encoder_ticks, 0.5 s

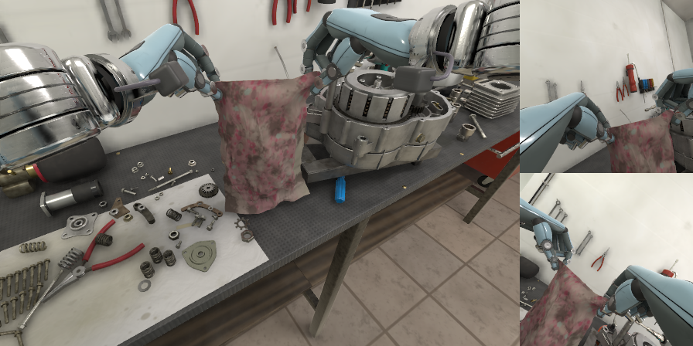R joints 58 121 -42 139 52 -26 77, 484 -236 1193, 35 16 -92, 91 17 38, 0, tips 18 76 127, 19 90 127, 7 65 81, -10 65 58, -22 63 51. L joints 75 50 -47 131 31 -67 95, 512 -84 1191, 18 -60 -78, -90 21 -37, 0, tips 16 -78 126, 19 -89 126, 7 -72 68, -10 -65 58, -22 -63 51. Torso joints 391. Head -19 41. Camera 126 -27 1356, 71 -24 -66, -32 -95 0
2705,3427,1565,3634,2635,1751,2926,0,18,76,127,19,90,127,7,65,81,-10,65,58,-22,63,51,2901,2616,1513,3537,2398,1288,3123,0,16,-78,126,19,-89,126,7,-72,68,-10,-65,58,-22,-63,51,391,1836,2518

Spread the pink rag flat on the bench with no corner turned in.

2705,3427,1565,3634,2635,1750,2926,0,18,94,119,22,68,118,8,64,77,-10,65,58,-21,62,51,2901,2616,1513,3537,2398,1287,3124,0,18,-94,119,22,-72,119,7,-70,68,-10,-65,58,-21,-62,51,391,1836,2518
